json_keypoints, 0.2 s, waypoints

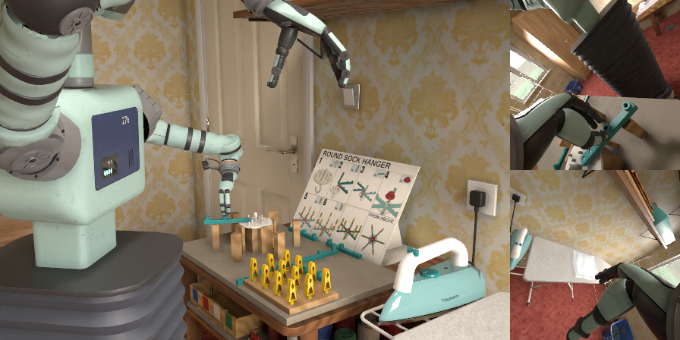R 453 -146 538, 0 0 -100, 100 0 0, 81, tips 13 -10 103, 18 89 104, 3 90 105. L 136 541 136, 1 -3 -100, -20 98 -3, 14, tips 13 -27 105, 18 -53 105, 4 -53 106. Base. Camera 534 -905 567, -20 96 -20, 98 20 -3
{"right": {"points": [452.6, -145.8, 658.1, 402.2, -145.9, 538.1, 502.8, -145.8, 538.1], "thumb": [12.6, -10.3, 103.3], "index": [17.8, 89.0, 104.3], "middle": [3.4, 89.6, 105.3]}, "left": {"points": [134.0, 544.4, 256.4, 132.2, 557.5, 136.0, 139.0, 524.3, 137.0], "thumb": [12.9, -26.6, 104.6], "index": [17.7, -53.2, 105.3], "middle": [3.6, -52.9, 105.8]}, "base": [0.0, 0.0, 0.000]}

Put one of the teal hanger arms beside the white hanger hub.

{"right": {"points": [452.4, -146.6, 658.1, 402.0, -146.5, 538.2, 502.6, -146.4, 538.1]}, "left": {"points": [171.1, 532.5, 275.9, 167.3, 547.9, 155.3, 178.5, 510.0, 156.6], "thumb": [12.9, -23.9, 104.6], "index": [17.7, -55.2, 105.3], "middle": [3.6, -56.2, 105.8]}}
